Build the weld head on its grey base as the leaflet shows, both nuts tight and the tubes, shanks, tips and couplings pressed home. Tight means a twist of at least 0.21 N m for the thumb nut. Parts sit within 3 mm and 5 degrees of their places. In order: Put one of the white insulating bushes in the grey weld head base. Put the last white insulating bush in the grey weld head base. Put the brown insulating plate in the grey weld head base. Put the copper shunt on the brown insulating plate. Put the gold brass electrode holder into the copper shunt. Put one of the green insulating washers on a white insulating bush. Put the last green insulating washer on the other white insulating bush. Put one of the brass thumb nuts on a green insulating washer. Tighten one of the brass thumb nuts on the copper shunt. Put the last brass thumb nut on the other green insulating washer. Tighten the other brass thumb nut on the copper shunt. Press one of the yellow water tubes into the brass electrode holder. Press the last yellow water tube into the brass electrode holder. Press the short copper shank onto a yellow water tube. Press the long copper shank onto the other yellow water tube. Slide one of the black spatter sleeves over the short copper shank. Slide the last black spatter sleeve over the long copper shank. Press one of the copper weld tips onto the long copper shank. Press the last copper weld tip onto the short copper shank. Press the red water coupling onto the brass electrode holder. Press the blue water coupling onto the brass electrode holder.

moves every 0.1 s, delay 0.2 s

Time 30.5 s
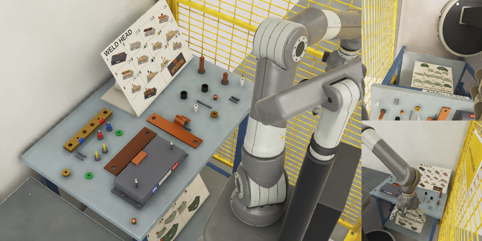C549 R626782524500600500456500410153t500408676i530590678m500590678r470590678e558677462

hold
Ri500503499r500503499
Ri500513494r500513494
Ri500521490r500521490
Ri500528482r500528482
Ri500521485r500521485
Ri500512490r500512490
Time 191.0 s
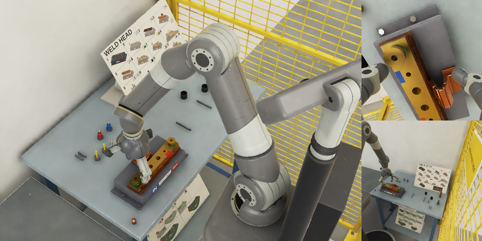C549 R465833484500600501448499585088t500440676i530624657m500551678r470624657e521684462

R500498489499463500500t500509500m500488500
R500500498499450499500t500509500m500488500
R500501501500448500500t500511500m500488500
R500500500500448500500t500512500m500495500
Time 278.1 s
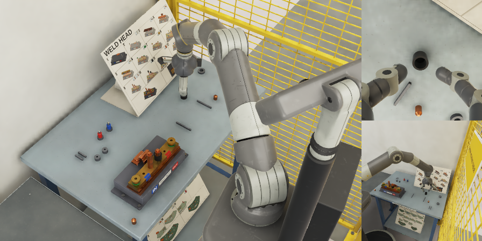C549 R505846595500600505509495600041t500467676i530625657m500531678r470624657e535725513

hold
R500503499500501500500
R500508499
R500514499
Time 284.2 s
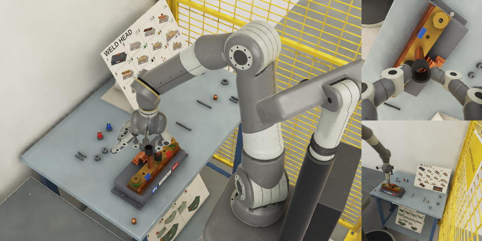C549 R476814493495600500401495509022t500475675i530608670m500520678r470596676e542677457

R500506500
R501505500
R500505500
R500506501
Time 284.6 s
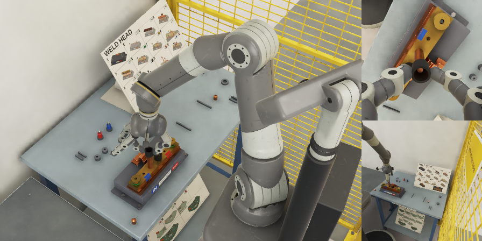C549 R476816493495600500401495509022t500475675i530608670m500521678r470596676e541678459

R500507501
R501508501
R500506500
R500505500
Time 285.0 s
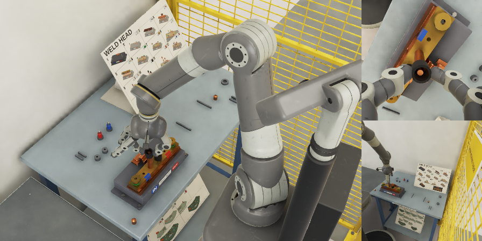C549 R476819493495600500401496509022t500476675i530608670m500521678r470596676e540679461

R500505500
R500506500
R500506500
R499505499
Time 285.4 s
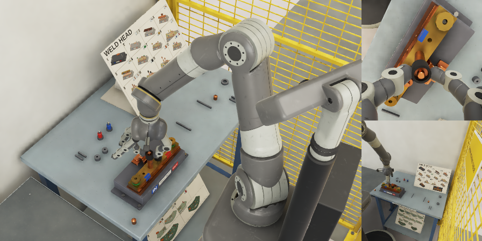C549 R476821493495600500401495509022t500475675i530608670m500521678r470596676e539679462

R499505499
R500506499
R500506500
R500506500
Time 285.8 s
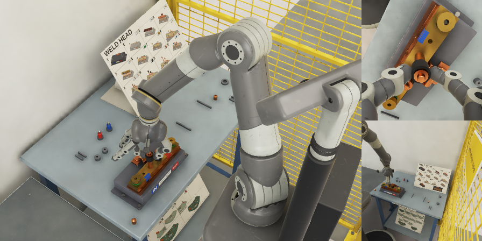C549 R476823493495600500401495509022t500475676i530608670m500520678r470596676e538680464

R500506499
R500505499
R500505499
R500506499
